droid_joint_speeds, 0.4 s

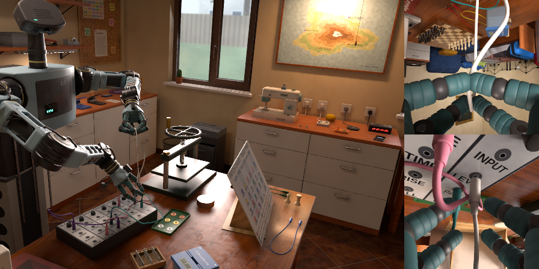R joints 65 15 -111 104 14 -72 6, 429 45 863, 63 19 -75, -30 95 -2, 24, tips 19 -21 131, 19 20 131, -19 17 131, -19 -18 131. L joints 75 72 -84 140 -114 29 107, 416 52 1116, 44 -75 -50, 86 51 0, 0, tips 19 4 110, 19 -6 110, -19 -6 129, -19 7 129. Torso joints 777. Base. Camera 944 -1063 1509, -22 93 -30, 97 25 6

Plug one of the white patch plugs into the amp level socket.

[0.01, 0.00, 0.05, 0.01, 0.12, -0.02, -0.03, 0.78, -0.001, 0.008, 0.000, 0.000, -0.006, 0.000, 0.000, 0.000, 0.000, 0.000, -0.002, 0.001, 0.00, 0.00, 0.00, 0.01, -0.01, 0.00, 0.01, 1.00, 0.000, 0.000, 0.000, 0.000, 0.000, 0.000, 0.000, 0.000, 0.000, 0.000, 0.000, 0.000, 0.000, 0.000, 0.000, 0.000]
